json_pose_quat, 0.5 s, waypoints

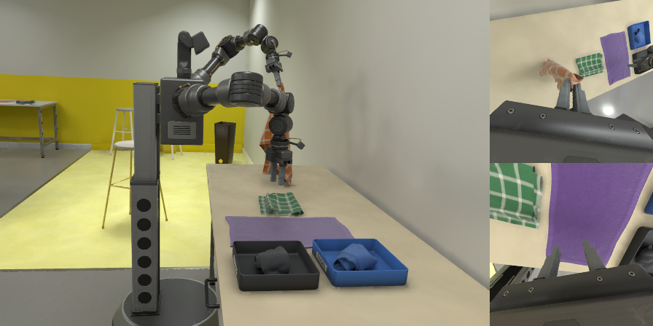R 399 -422 1003, 0 1 -100, 34 -94 -1, 43. L 518 153 1342, 21 -37 -91, -53 -82 21, 7. Base. Camera 56 -1819 1385, 15 96 -22, 99 -14 5
{"right": {"position": [0.399, -0.422, 1.003], "rotation": [0.003, -0.985, -0.171, 0.000], "gripper": 0.043}, "left": {"position": [0.518, 0.153, 1.342], "rotation": [0.153, 0.943, -0.254, 0.155], "gripper": 0.007}, "base": [0.000, 0.000, 0.000]}

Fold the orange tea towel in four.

{"right": {"position": [0.400, -0.422, 1.002]}, "left": {"position": [0.518, 0.153, 1.340], "rotation": [0.148, 0.942, -0.259, 0.153], "gripper": 0.005}}
